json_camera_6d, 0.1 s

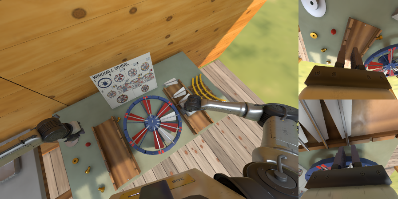R 252 83 745, 1 37 93, 53 79 -32, 18. L -391 184 578, 1 36 93, 79 -58 22, 18. Base. Head -15 69. Camera 800, 0 -36 -93
{"right": {"position": [0.252, 0.083, 0.745], "rotation": [0.848, -0.495, 0.191, 0.530, 0.786, -0.317], "gripper": 0.018}, "left": {"position": [-0.391, 0.184, 0.578], "rotation": [-0.616, -0.732, 0.290, 0.788, -0.576, 0.219], "gripper": 0.018}, "base": [0.000, 0.000, 0.000], "head": [-0.261, 1.199]}

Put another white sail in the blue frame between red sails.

{"right": {"position": [0.254, 0.083, 0.749], "rotation": [0.859, -0.478, 0.181, 0.512, 0.800, -0.314], "gripper": 0.018}, "left": {"position": [-0.391, 0.184, 0.578], "rotation": [-0.616, -0.732, 0.290, 0.788, -0.576, 0.219], "gripper": 0.018}, "base": [0.000, 0.000, 0.000], "head": [-0.260, 1.198]}
